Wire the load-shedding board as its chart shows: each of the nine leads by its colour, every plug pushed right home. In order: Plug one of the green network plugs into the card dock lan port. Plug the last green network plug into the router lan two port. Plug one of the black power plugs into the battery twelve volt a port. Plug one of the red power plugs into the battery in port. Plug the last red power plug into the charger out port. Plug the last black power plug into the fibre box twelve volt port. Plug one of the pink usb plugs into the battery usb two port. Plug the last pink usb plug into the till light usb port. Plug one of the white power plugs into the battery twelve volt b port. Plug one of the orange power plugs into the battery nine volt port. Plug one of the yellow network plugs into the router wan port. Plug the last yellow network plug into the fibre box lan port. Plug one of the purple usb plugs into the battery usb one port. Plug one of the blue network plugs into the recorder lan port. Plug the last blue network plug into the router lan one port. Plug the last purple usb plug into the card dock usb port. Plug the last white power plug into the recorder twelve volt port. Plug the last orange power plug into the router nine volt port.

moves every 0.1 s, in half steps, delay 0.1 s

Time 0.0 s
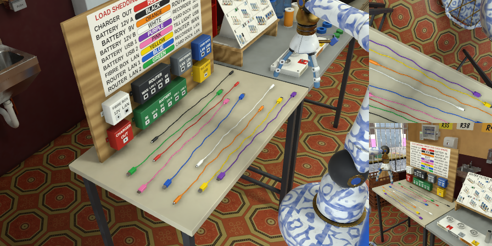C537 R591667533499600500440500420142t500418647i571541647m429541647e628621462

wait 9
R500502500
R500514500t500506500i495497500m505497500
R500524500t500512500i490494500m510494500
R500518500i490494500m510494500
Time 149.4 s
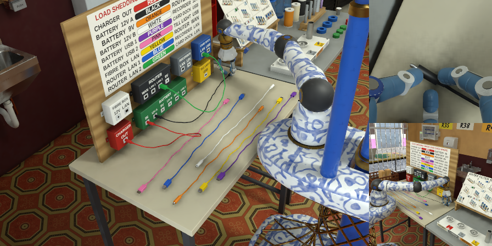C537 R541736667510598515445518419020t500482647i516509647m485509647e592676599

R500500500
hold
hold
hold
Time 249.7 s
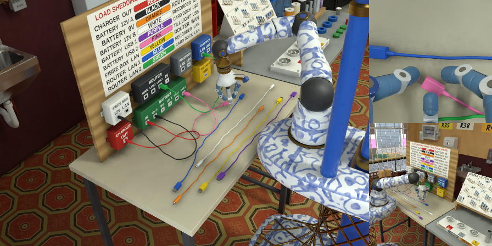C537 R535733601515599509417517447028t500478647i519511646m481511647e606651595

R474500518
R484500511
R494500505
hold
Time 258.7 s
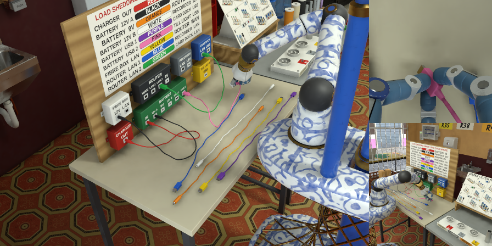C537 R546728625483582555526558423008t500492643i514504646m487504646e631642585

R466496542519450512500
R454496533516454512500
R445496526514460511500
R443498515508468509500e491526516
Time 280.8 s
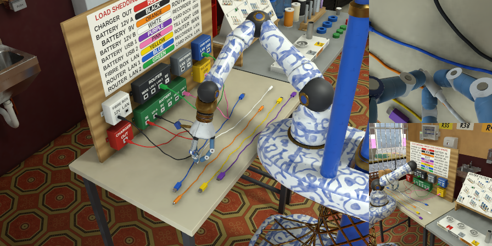C537 R499735508481595475554531578010t500485644i512506646m489505645e560641579

R501494508500510500500t500509496i483492490m516494491
R505490516498522499500i483492490m517494491
R506484525498536499500
R507480533498544499500i483492490e533462493
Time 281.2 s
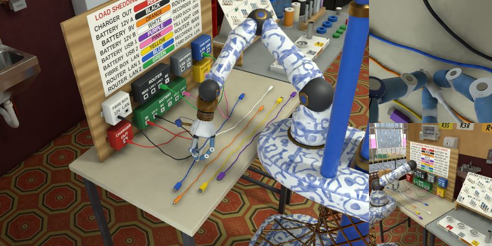C537 R500733510479595476561531572008t500487644i511506646m490505645e562638579

R509476537500546497500t500507496i480491487m519493488e537460491
R511476539500548497500t500509495i478490485m521492486e537456485
R510476540500550500500t500511494i476489483m523491484e537454481
R511478541500550500500m523492485
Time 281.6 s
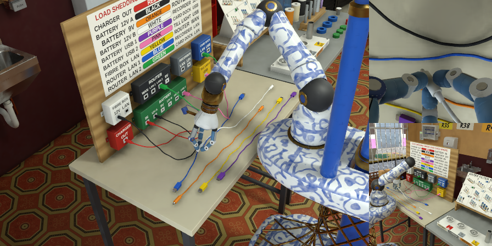C537 R501728518473595484583531546007t500488643i511505646m490505645e570629577

R514478544498550499500i476490484
R515476547497554500500t500510495
R515476549499556502500
R517478553498556503500
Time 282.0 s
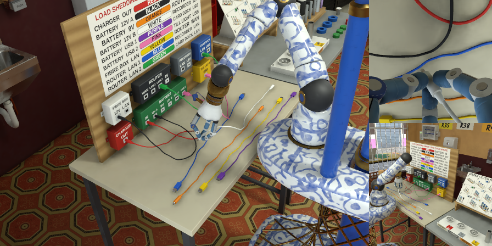C537 R504723528468595494594533510007t500489643i511505646m490505645e579619571

R515478557498556506500
R514480564500556507500
R511482569501552508500i475490483m524493485e532470462
R504484576501548511500
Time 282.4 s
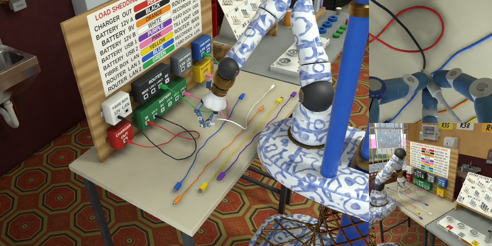C537 R507718541464593508588537469007t500489643i511505646m490505645e588609562

R499486587501546516500
R492490590503540520500
R483494591506534525500e500494490
R473502588508530532500e499522537
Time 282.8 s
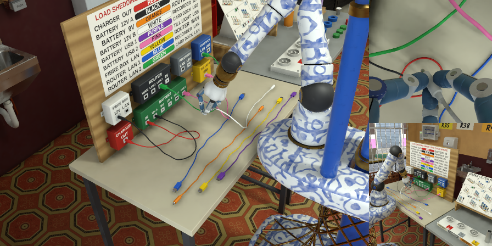C537 R507715560458588521568546442007t500489643i511506646m491505645e593605555

R463514578511524539500e503562595
R449520559513514543500t500508495m524493484e504600629
R437526540512504547500e499632636
R437530523510498543500
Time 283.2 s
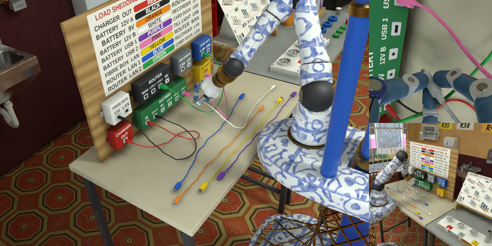C537 R499717577442573535542564436007t500489643i511506646m491505645e593617572

R446530509509494534500t500511494i477487484m522488485
R456526499506494525500
R464522495504494518500
R470518497503496515500
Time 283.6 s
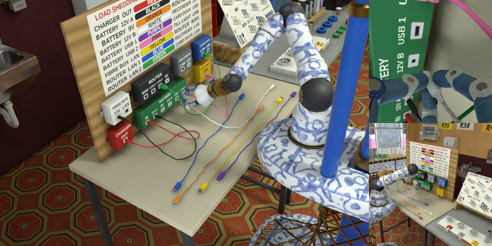C537 R487723580425555536527576441007t500488643i511505645m490504645e591641590

R480514497501498511500
R488508499501498506500
hold
R498500499
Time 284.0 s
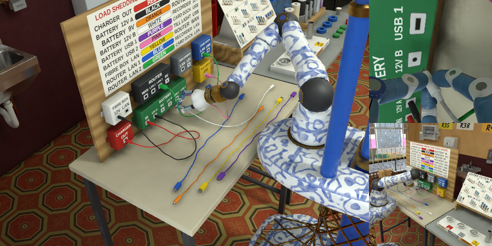C537 R482726580420549535522579442007t500488643i511504645m490504645e589650594

hold
hold
hold
hold
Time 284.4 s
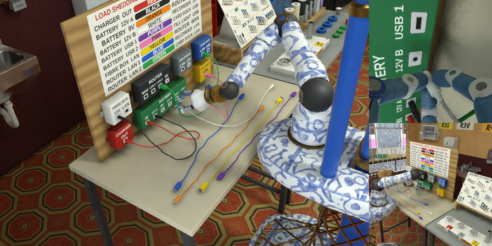C537 R482726579420548535522579443007t500488643i511504645m490504645e589650594

R494500505502500501500
R486500512
R483500512500502503500
R483500512502502504500
